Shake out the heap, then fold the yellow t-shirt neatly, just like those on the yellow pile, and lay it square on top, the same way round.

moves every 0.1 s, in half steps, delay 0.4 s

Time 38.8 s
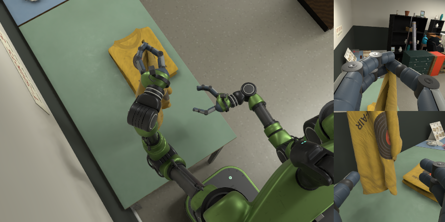C573 R532904386402508520520500598087t500448646i512551647m488551647e629880315 L482766382473500596596500527000t500503644i512499645m488493647e494849305

Rt500504500
Rt500505499i500495500m500495500
Rt500515498i500489499m500489499
Rt500504500i500496500m500496500
Rt500497500i500502500m500502500
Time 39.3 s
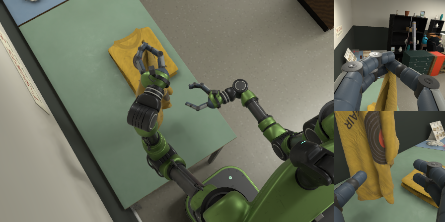C573 R525905390403508521521500598068t500457646i512543647m488543647e625879322 L481766382473500596596500527000t500503644i512499645m488493647e494849305

hold
Rt500495500
L503498497
hold
hold
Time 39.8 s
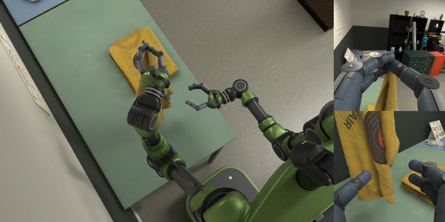C573 R525905390403509521521500598058t500462645i512538647m488538647e625879322 L482766382473500596596500527000t500503644i512499645m488493647e494849305

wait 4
R485500506500504500500t500505500i500495500m500495500
R470502511500508500500
R457504516500512500500t500505500i500495500m500495500
R453504517500514500500t500505500i500495500m500495500
R452506516500514500500t500501500i500499500m500499500
R452504516502514499500t500507499i500495499m500495499
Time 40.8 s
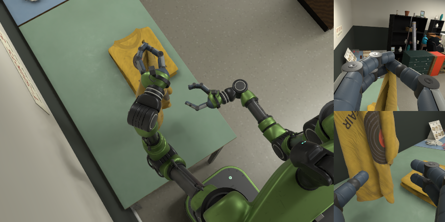C573 R523905390403509522522500598060t500461645i512538647m488538647e625879322 L482766382473500596596500527000t500503644i512499645m488493647e494849305

R452502516t500502500i500497500m500497500
R454502513500506500500t500507499i500495499m500495499
R454500513t500500501i500500501m500500501
R455500510i500500501m500500501
R455500510t500497501
